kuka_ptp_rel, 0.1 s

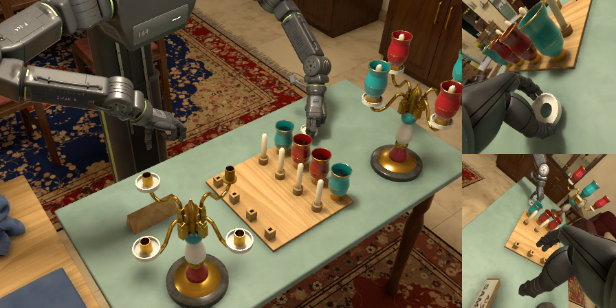R joints 102 78 -123 132 93 -38 -25, 364 -203 251, 0 0 -100, 34 94 0, 68, tips 13 -1 105, 20 79 106, 5 80 105, -9 34 56, -18 33 50. L joints 14 59 -44 86 88 -35 -49, 441 319 36, 0 0 -100, -66 75 0, 49, tips 13 -8 104, 20 -70 106, 5 -70 105, -8 -34 50, -18 -33 46. Torso joints 817. Base. Camera 1187 -771 1090, -53 52 -67, 70 71 -1

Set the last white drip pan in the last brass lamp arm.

L: PTP_REL {A1 0.39, A2 2.51, A3 0.76, A4 3.39, A5 -0.32, A6 -1.06, A7 2.95}
L: GRIP(33.7)
